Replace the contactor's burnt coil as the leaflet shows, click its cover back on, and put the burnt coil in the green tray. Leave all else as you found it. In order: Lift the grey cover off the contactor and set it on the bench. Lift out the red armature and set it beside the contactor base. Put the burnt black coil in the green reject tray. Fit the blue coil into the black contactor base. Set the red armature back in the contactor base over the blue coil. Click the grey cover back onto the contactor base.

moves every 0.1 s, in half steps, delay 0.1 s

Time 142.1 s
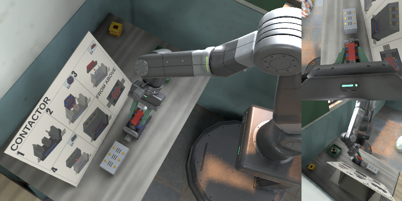C568 R495729321469578446413500549041e568612325

hold
hold
hold
R502476498
R500456496500500500518
R491456479
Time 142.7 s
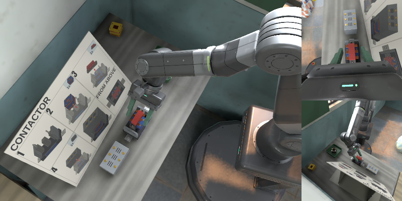C568 R495725321469578446413500549057e570610324

R479470458
R461488430498500500500
R451504409496500502500
R448522402
R452534409496500502500
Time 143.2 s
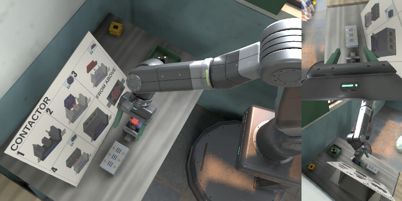C568 R484724302469577445413500549075e566612316

R466540434
R479538458
R492522481
hold
hold
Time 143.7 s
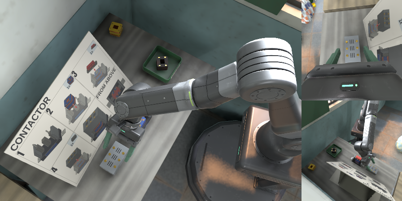C568 R479731292468576444413500549075e559616312

hold
hold
R497514494498500502491
R495530489
R492546483
R490548481
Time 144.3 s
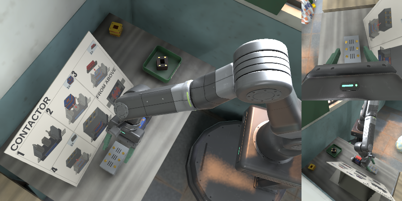C568 R478736290468576443413500549075e555620311

R492540485
R495526491
R499512494
hold
hold
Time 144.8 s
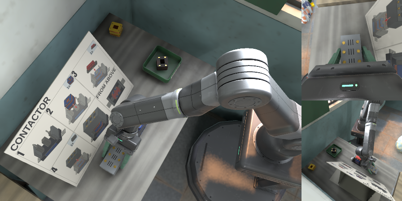C568 R476744287468576443413500549066e550624310

R502498502500500500479
hold
hold
hold
hold
hold
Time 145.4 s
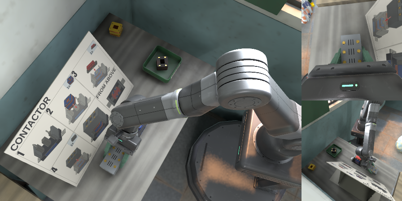C568 R476744287468576443413500549056e550624310

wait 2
R502478500
R502454502
R507426509
R513408521
R525406541
R536416562
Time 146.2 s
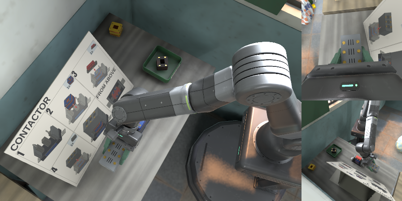C568 R477730289468576443413500549056e559616311

R546438581
R554460592
R554486594
R551508588
R538526564
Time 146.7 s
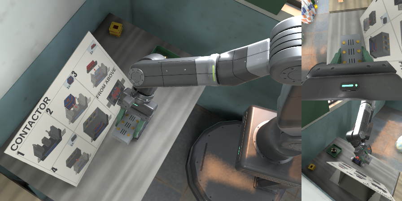C568 R489716310467575443413500549056e573608319

R525532537
R512522515
hold
hold
hold
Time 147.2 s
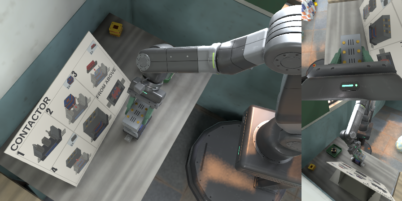C568 R494722320468576443413500549056e572609324

R502520500502502500500
R502538502
R500542500
R502532500
R502524500
